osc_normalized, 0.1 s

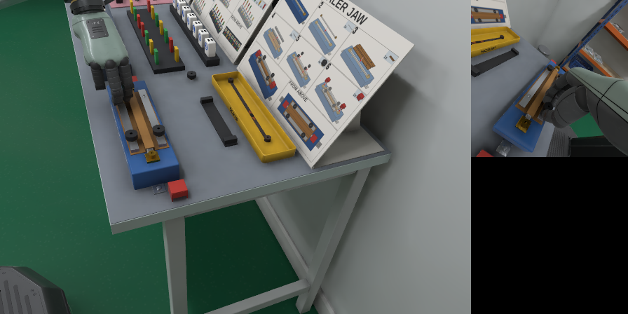R 552 37 875, 1 -1 -100, -8 -100 0, 15, tips 17 40 148, 31 73 149, 7 74 149, -14 52 68. Base. Camera 375 -690 1361, 42 60 -68, 86 -51 7

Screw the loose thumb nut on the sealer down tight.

[0.000, 0.000, 0.000, 0.001, 0.003, -0.015, 0.74, -0.003, -0.013, 0.000, 0.000, 0.007, 0.000, 0.000, 0.007, 0.000, 0.000, 0.000, 0.000, 0.000, 0.000, 0.000]
